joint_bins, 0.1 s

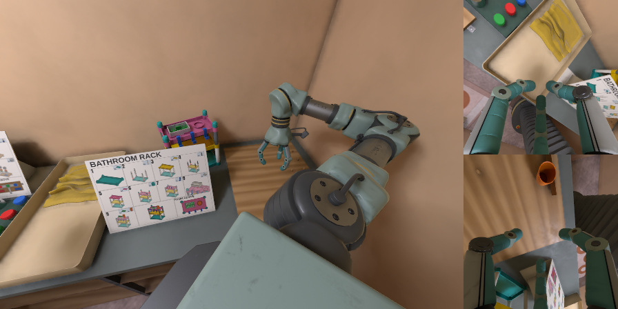R joints 105 113 -100 119 -130 129 51, 180 -532 219, -14 15 -98, 0 99 15, 68, tips 0 -42 147, 37 21 147, -36 21 147. L joints 93 24 -81 47 -107 89 -64, 721 171 313, 28 -37 -89, 44 -77 46, 21, tips 0 19 146, 16 -9 147, -16 -9 147. Torso joints 484. Base. Head -56 43. Camera 72 -71 675, 41 -60 -69, -83 -56 0

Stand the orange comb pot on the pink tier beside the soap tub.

123 140 126 128 128 122 120 123 128 128 128 128 128 128 128 128 128 128 128 128 128 128 128 128 39 128 128 128 128 128 128 128 128 128 128 128 128 128 128 128
